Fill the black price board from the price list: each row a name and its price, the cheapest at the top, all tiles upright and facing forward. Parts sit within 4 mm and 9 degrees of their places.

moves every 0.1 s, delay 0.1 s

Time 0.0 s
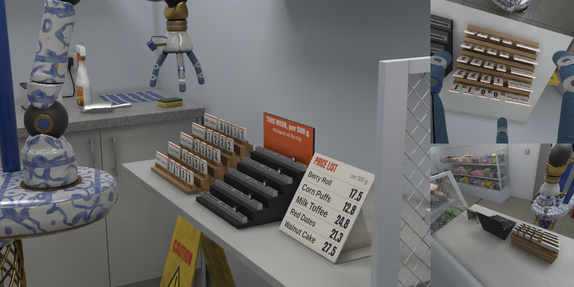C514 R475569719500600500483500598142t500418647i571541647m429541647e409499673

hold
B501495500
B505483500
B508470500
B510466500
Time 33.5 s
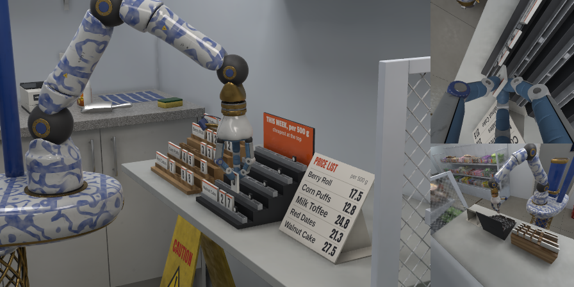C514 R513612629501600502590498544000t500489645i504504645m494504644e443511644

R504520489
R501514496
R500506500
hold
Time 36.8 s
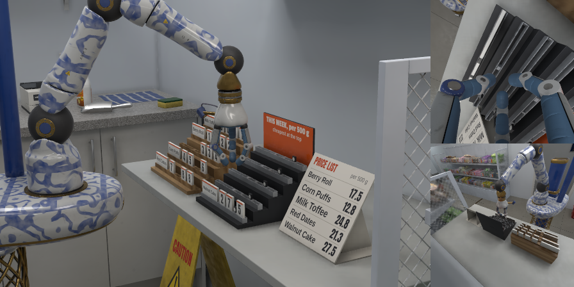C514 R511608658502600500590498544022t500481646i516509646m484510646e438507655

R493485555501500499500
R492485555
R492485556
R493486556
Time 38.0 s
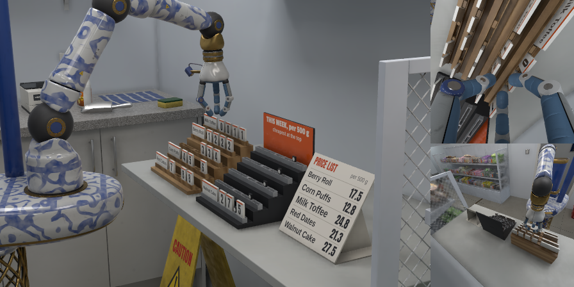C514 R501590729504600501590496544022t500481646i516509646m484510646e437511678

R493493551
R494497543501500499500
R495502534
R497506520
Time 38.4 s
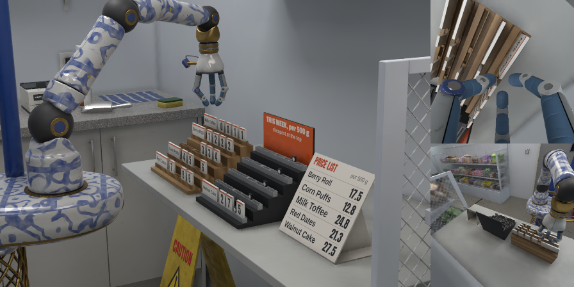C514 R498587750504600501590496544022t500481646i516509646m484510646e441518690

R499508509
R500506501
R500502500
hold
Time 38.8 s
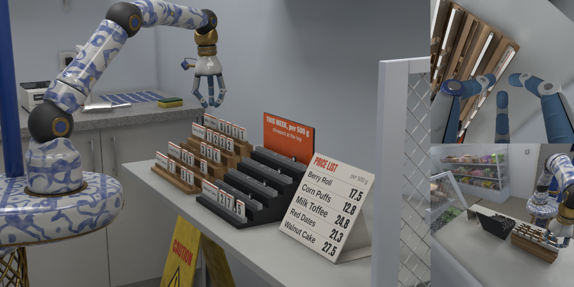C514 R498590755504600502590495544022t500481646i516509646m484510646e442521693

hold
R501505499
R502511500
R502517500
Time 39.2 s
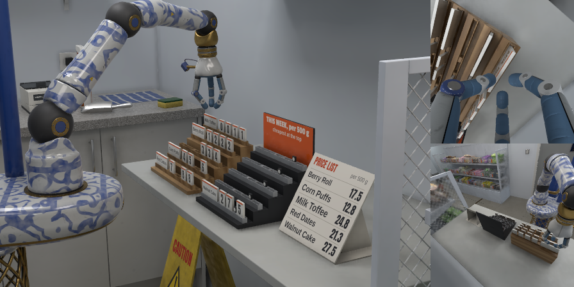C514 R498592755504600502590495544022t500481646i516509646m484510646e442521693

R501519500t500502500i498499500m502499500
R500518499t500504500i496498500m504498500
R500514500t500504500
R500509500t500504500i496498500m504497500
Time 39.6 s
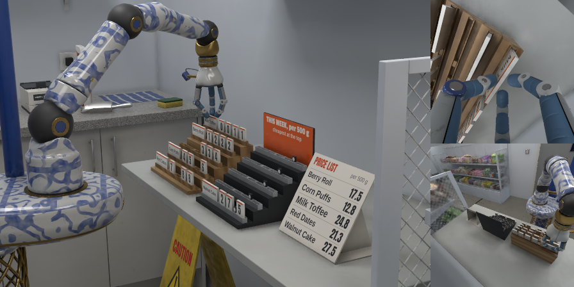C514 R498599755504600502590495544017t500484646i514508646m486508647e443522694

R500504500t500504500i496498500m504497500
Rt500504500i496498500m504497500
Rt500499500i496497500m500499500
Ri496497500
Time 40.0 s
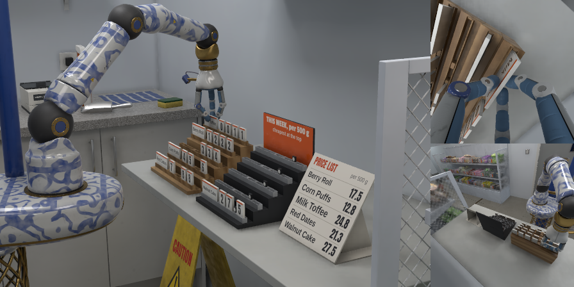C514 R498601756504600502590495544009t500487647i510507647m489507647e443523694

Ri495496500
Ri495496500
Rt500507497i492495495m509495496
R500496500t500519490i480487483m523487485
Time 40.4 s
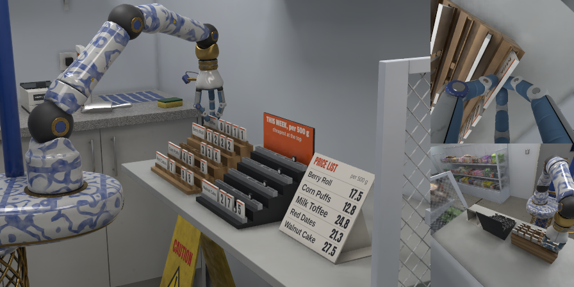C514 R498601756504600502590495544008t500485647i506504648m489506647e443523694

R500490499t500529482i470481470m532482472
R500484499t500529480i468480466m532482469
R499481496t500529480m532482469
R497484485
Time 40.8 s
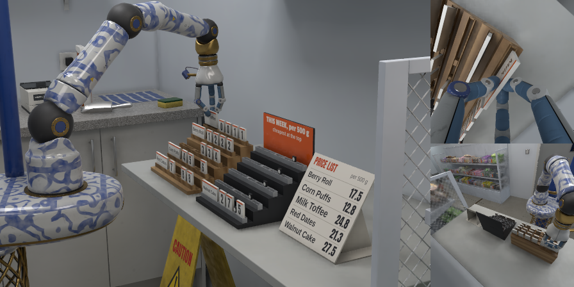C514 R498596755504600502590495544000t500488645i504504645m494504645e442522693

R496489472
R496495458
R498500450500500501500
R500503445
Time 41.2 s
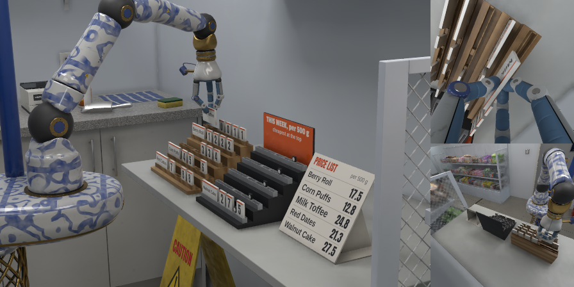C514 R497592742505600502590495544000t500489645i504504645m494504645e438515686

R502505444
R503507445499500501500
R503508445
R504509445
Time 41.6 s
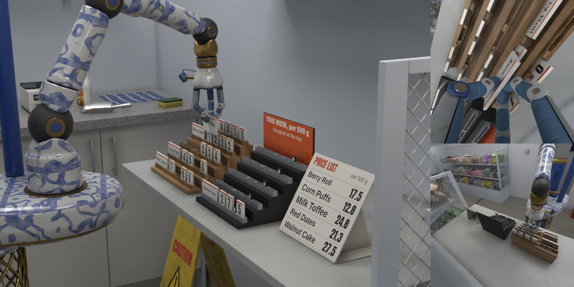C514 R498595719504600502590496544000t500489645i504504645m494504645e433508674

R505509446499500501500
R506510446
R507511446
R507512446
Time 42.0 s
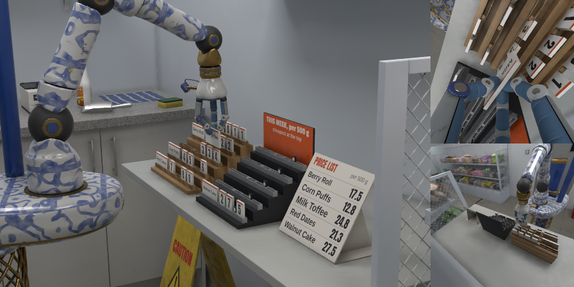C514 R500599696503600502590497544000t500489645i504504645m494504645e430505665

R509514447499500501500
R510516449
R511518452
R510520463499501500500
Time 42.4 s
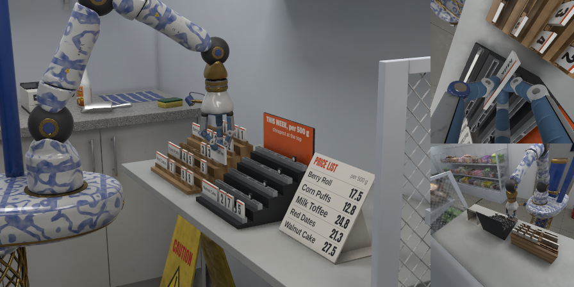C514 R503606674502600502590498544000t500489645i504504645m494504645e431505660

R509521475
R506518487
R503512496
R501506500
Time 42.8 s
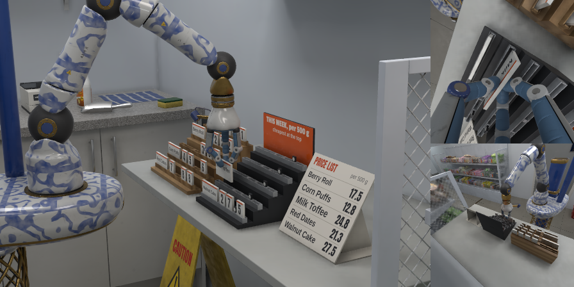C514 R507614665501600501590498544000t500489645i504504645m494504645e438507657

hold
hold
hold
R500502500499499501500
R500505500499498502500
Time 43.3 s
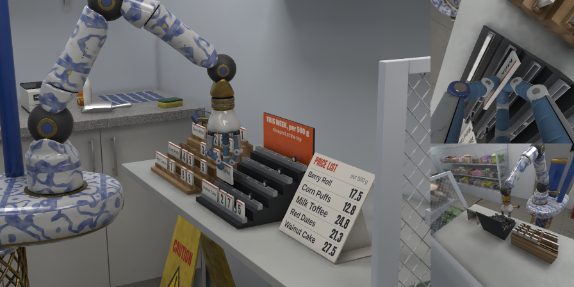C514 R507615665502600501590498544000t500489645i504504645m494504645e438508657

R500507500
R500508500t500522487i475484477m525485479
R500508499t500508496i490494493m509494494
R500508500t500499500i501500500m499500500
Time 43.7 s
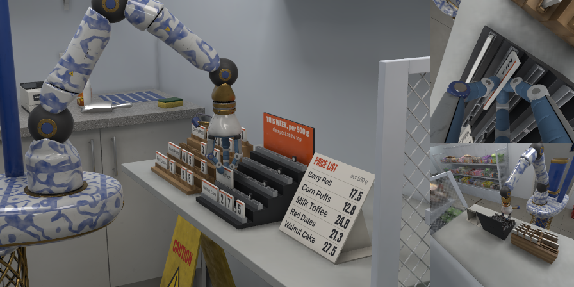C514 R507618665500600500589500545001t500488646i504504646m494504645e440509657

R500507500t500499500i501500500m499500500
R500505500t500499499i501500499m499500499
Rt500499499i501501499m499501499
Rt500495500i506503500m495503500
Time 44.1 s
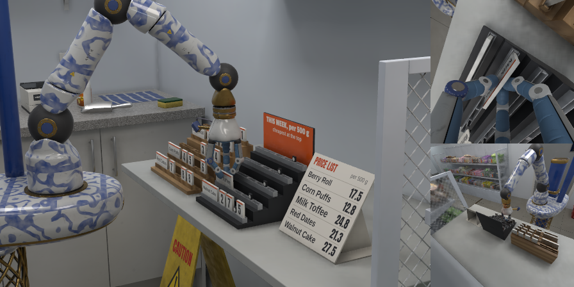C514 R507620665500600500589500545006t500485646i506506646m492506645e441510658

Rt500493500i509504500m494503501
Rt500495501i509503501m494503502
Rt500500501
R500499500m497501501
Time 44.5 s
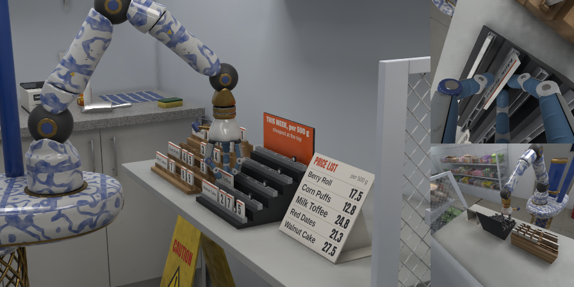C514 R507620665500600500589500545021t500479646i514509646m486509646e441510658

R500495500t500502500
R499490500
R499483502
R499478506
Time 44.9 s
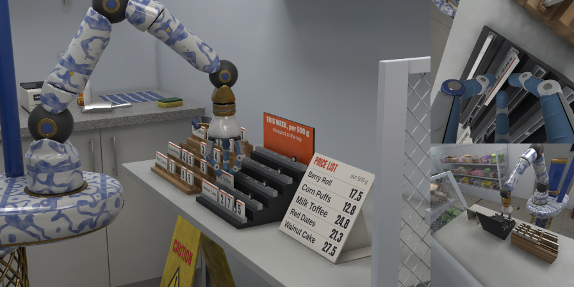C514 R507617665500600500589500545022t500481647i516509646m484509647e440509657

R499476518
R498477531500500499500
R497477543
R496478550501500499500
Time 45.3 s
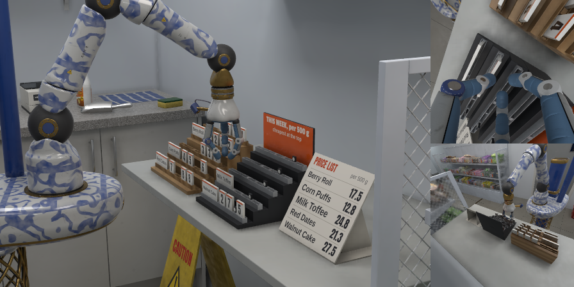C514 R506608674501600500589499545022t500481647i516509646m484509647e436507659

R496478553
R496480553501500499500
R496481553501501499500
R496483554
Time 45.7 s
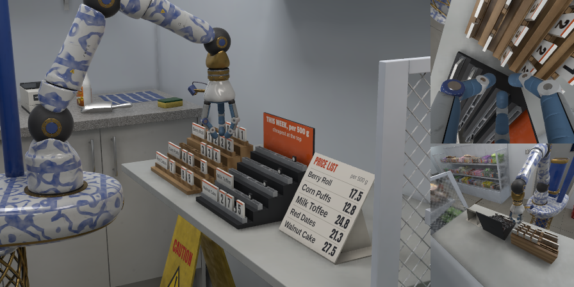C514 R504599696502600501589497545022t500481647i516509646m484509647e433506665

R496486552501500499500
R497490548
R497496539501500499500
R498502529
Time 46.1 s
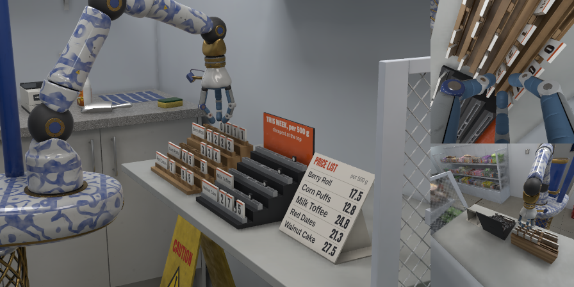C514 R503594717504600501590496544022t500481647i516509646m484509647e435508672

R499507515
R499510505501500500500
R500507500
hold
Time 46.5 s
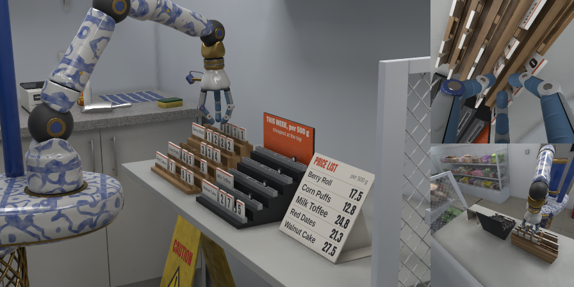C514 R502597723504600502590496544022t500481647i516509646m484509647e437510676

R500500500
hold
R500500500
R499504500
R499510500
R499516500
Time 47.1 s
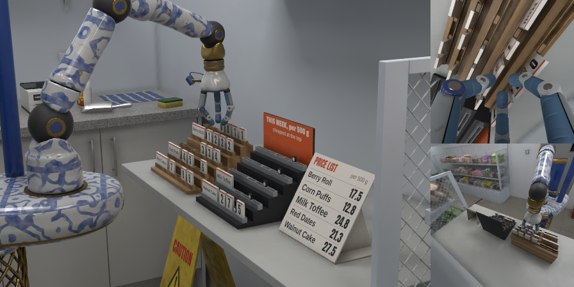C514 R502597723504600502590495544022t500481647i516509646m484509647e437510676

R500519499t500503500i498499500m503499500
R500518500t500505500i496498500m504498500
R500514500t500505500m504497500
R500509500t500505500i496498500m505497500
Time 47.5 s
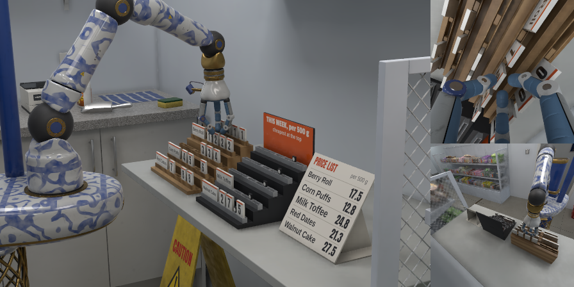C514 R502605723504600502590496544018t500484647i515509646m485509647e439512677

R500504500t500505500i496497500m505497500
Rt500500499i496497500m503499500
Rt500499500i496497500m500500499
R500501500i495497499m499500499
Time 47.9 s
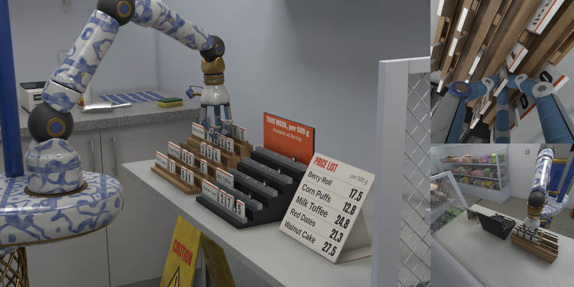C514 R502607723504600502590495544009t500487647i511507647m490507647e440512677

Rt500506497i493496496m507495496
Rt500518490i481488486m522487486
R500499500t500528482i471482473m532481473
R500494500t500529480i468480468m532480470
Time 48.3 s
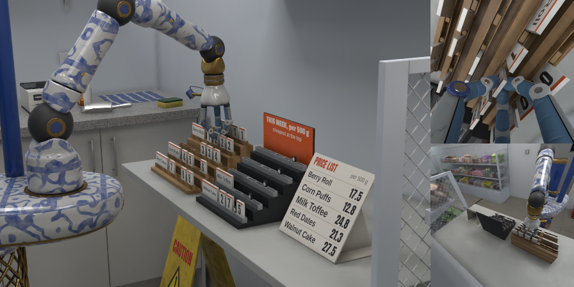C514 R502607723504600502590495544003t500487646i506505645m494505645e440512677

R500489500t500529480m531481470
R500481499i469481469
R500474498t500528481
R501469491
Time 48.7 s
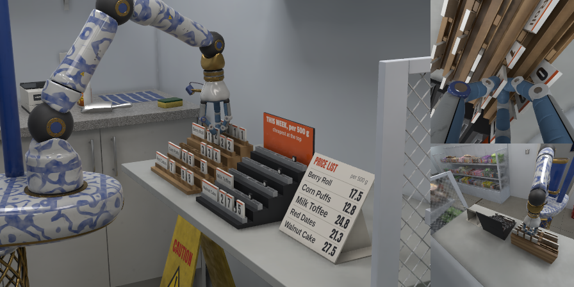C514 R502603723504600502590495544000t500489645i505504645m495504644e438511677

R503469482
R506476467
R508486454
R509495446
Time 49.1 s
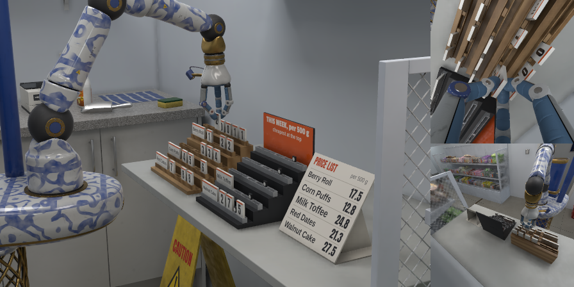C514 R503591716504600502590495544000t500489646i505504645m495504644e434508672

R509501444499500501500
R510506443
R510509443
R509511444
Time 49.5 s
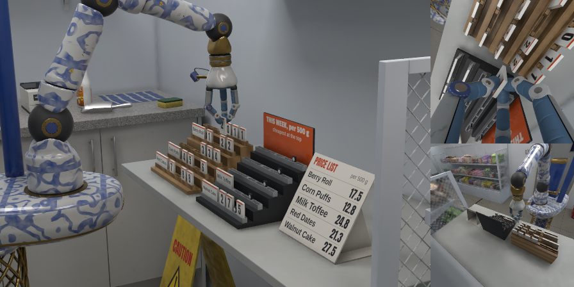C514 R507591693503600502590496544000t500489646i505504645m495504644e432505664

R509513444499500501500
R509515445
R509518446
R509523449
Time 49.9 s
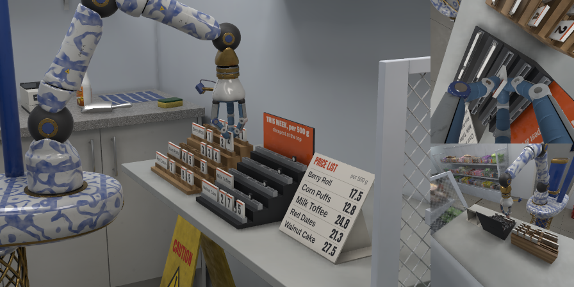C514 R511596669502600502590497544000t500489646i505504645m495504644e434506658

R508527454499500500500
R506530466
R503530480
R501524492
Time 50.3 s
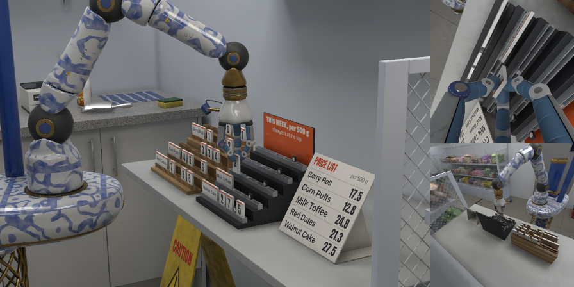C514 R514607651502600502590498544000t500489646i505504645m495504644e440509653

R500516498
hold
R500502500
hold
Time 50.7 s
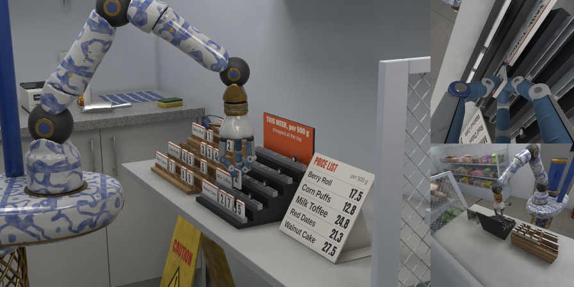C514 R515615648502600502590498544000t500489646i505504645m495504644e443511652

hold
R500502501
R500504501499501501500
R500506501
R501507500t500522486i475485478m524485479
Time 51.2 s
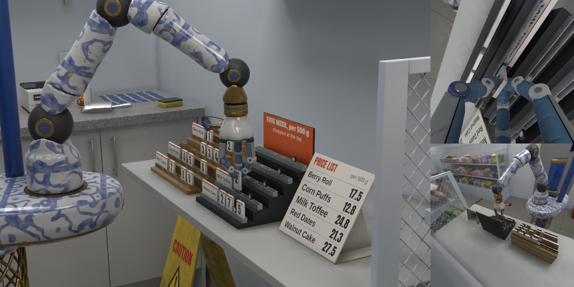C514 R515616649501600501590498544000t500489646i505504645m495504644e444511652

R500508500t500508496i491494494m509494494
R500508500t500499500i501500500m499500500
R500507500t500499500i501500500m499500500
R500505500t500499500i501501500m499501500
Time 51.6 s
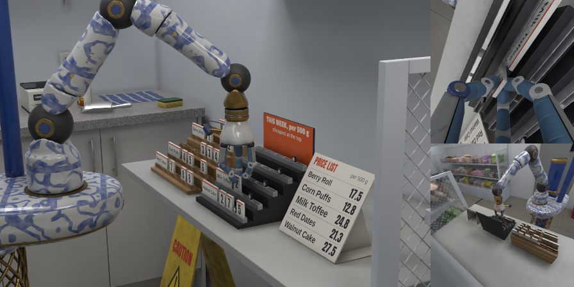C514 R515619649501600501590499544003t500487646i506505645m494505645e446512652

Rt500499499i501501499m499501499
Rt500495499i506503500m494503500
Rt500494500i507503501m493503501
Ri507503501m493503502
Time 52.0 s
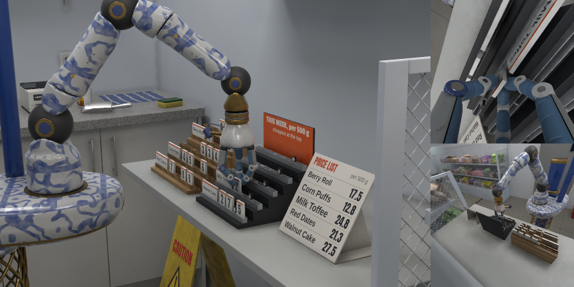C514 R515620649501600501590499544009t500484646i509507645m492507644e446513652

Rt500500501
R500499500m497501501
R500495500
R500491500i501500500
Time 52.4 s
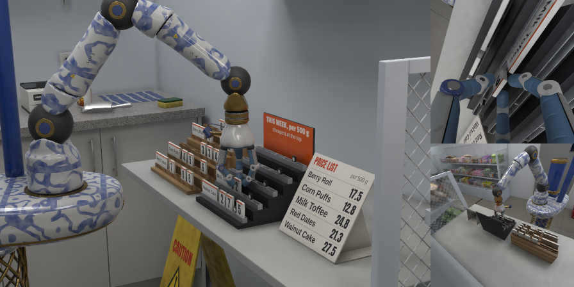C514 R515620649501600501590499544021t500481647i515510646m485510646e446513652

R499485500
R499481503m499500500
R497479513
R494480524500500499500
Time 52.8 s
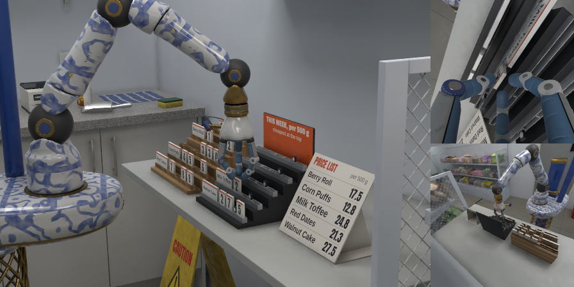C514 R515615649501600501590499544021t500481647i516510646m484510646e444511652

R491481535
R489481544501500499500
R488483548
R488485549501499500500
